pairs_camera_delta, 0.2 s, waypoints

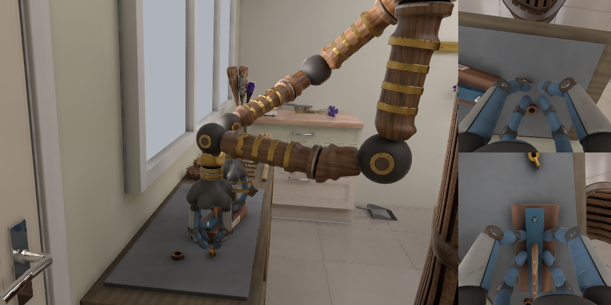R -9 185 1359, -3 96 27, 39 26 -89, 50, tips 0 -36 178, 36 1 178, 2 34 177, -34 -1 177. L -49 239 1096, -2 97 24, 69 19 -70, 28, tips 0 23 179, 23 0 178, 0 -24 179, -24 0 179. Base. Camera 568, 3 -97 -24

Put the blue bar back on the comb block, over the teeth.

R: position x=+0 y=+1 z=+0 grip=+6 thumb thumb_x=+0 thumb_y=-2 thumb_z=+0 index index_x=+2 index_y=-1 index_z=+0 middle middle_x=-1 middle_y=+3 middle_z=+1 ring ring_x=-2 ring_y=+1 ring_z=+0 | L: position x=+0 y=+0 z=+0 grip=+1 index index_x=-1 index_y=+0 index_z=+0 middle middle_x=+0 middle_y=+0 middle_z=+0 ring ring_x=+0 ring_y=+0 ring_z=+0 | base forward=+0 left=+0 turn_left=+0.0
